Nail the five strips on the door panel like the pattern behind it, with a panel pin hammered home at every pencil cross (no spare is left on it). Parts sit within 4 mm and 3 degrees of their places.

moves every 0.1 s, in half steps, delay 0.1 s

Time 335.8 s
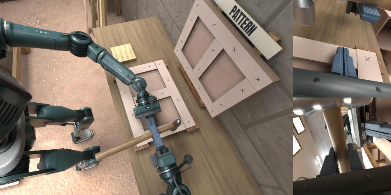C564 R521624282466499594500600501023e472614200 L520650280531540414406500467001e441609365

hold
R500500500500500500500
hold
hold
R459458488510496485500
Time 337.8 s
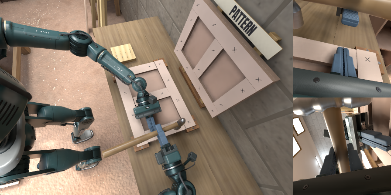C564 R521625282466500594501600500023e472614200 L520650280531540414406500467001e441608365

R502498500 L500500500500500500500
hold
R500498500
hold
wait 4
L500500500500500500512
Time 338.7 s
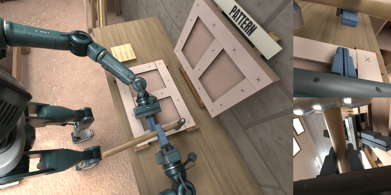C564 R521625282466500594501600500023e472614200 L520650280531540413406500467001e441608365

hold
hold
hold
hold
L494496515
L485490536
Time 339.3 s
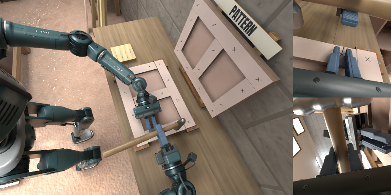C564 R522625282466500594501600500023e472614200 L520650281530540413406500467013e441608366

R486494498 L466472542494502497500
R470492496 L443450528484506496500
R451490491 L427438514477508493500
R435486487500500500500 L427436504473510492500
R429486486 L437446499477510493500
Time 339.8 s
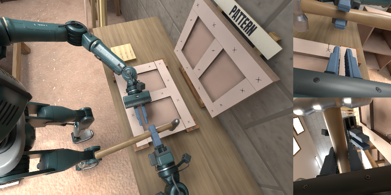C564 R510623280466500594500600500023e466613191 L503636287527523406404499472013e431611383

R433486487 L454460500482508496500
R445490490 L474478498490504497500
R459490492 L490492499
R477494495 L500498500
hold
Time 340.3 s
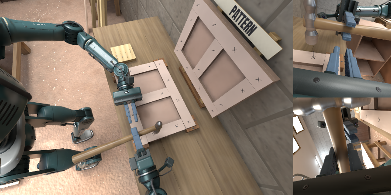C564 R499621278466500594500600500023e459609181 L499632287525517405403500475013e427614386

hold
hold
R515428492529492478500
R526392486547488466500
R507538493505502497500
R477686503459516531500
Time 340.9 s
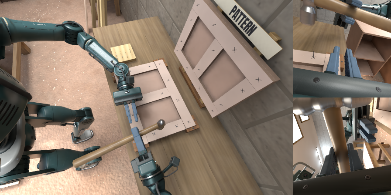C564 R502615277463491592511598514023e460612184 L499632287525517405403500475013e427614386

R490550499491504509500
R519354493536486471500e526484514
R506456501508496489500e512486502
R477654507462514527500
R490550499492504511500
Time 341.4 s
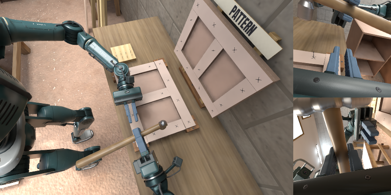C564 R500623277464495593507599508023e458613183 L499632287525517405403500475013e427614386

R519356493538486471500
R506458501508496489500
R477652505462514527500
R492546497492504511500
R519352493538486471500
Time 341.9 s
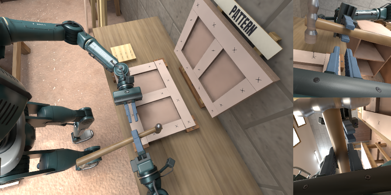C564 R499632277467498594500600502023e458614183 L499632287525517405403500475013e427614386

R508444501510494487500e514486502
R477648507460514527500
R479610503466516529500
R496454501494504503500
R502422500
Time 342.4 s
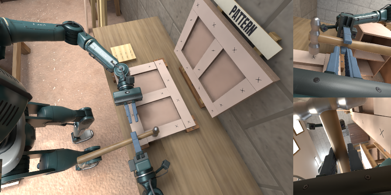C564 R499629277469500595499600499023e458611181 L499632287525517405403500475013e427614386

R500464500
R500496498504500499500
R500498500
hold
hold
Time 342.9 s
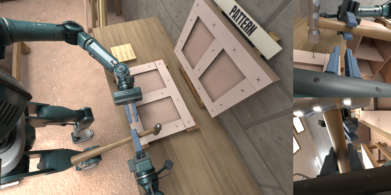C564 R500622277468499595501600501023e458609180 L499632287525517405403500475013e427614386

hold
R506434497525488479500
R511402493541480465500
R498544502501496496500
R479688509459514533500
R492552501492504511500
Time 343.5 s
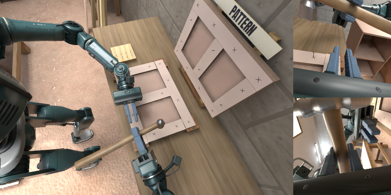C564 R500624278463496593506600507023e458614183 L499632287525517405403500475013e427614386

R515350492539488469500e523480507
R502462498506496489500
R481646507462512527500
R494548499492504511500
R516354490538488471500
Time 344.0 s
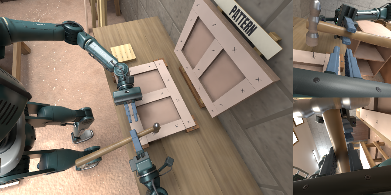C564 R498633278465499594500600501023e458614184 L499632287525517405403500475013e427614386

R504456499508496489500
R479650509462512527500
R494550499492504511500
R516352490538488471500e523482507
R504458499507496491500e508486497
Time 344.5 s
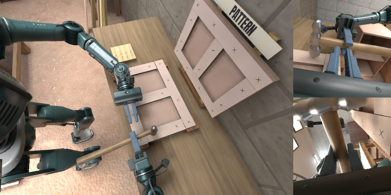C564 R500623277463493593507599511023e460613184 L499632287525517405403500475013e427614386

R479652507462512529500
R494548499492504511500
R517354492539488469500
R504460501508496489500
R479652507462512529500
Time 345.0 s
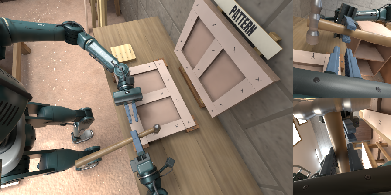C564 R501614277460490591514597517023e460613184 L499632287525517405403500475013e427614386

R492548499492504511500
R516354490539488469500e521480507
R506450499508496489500
R481648509460514529500
R483600506466512528500
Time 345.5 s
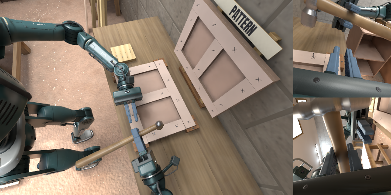C564 R499626278464496593507600507023e458614184 L499632287525517405403500475013e427614386

R500432502498502502500
R504412501
R500458500505498495500
hold
hold
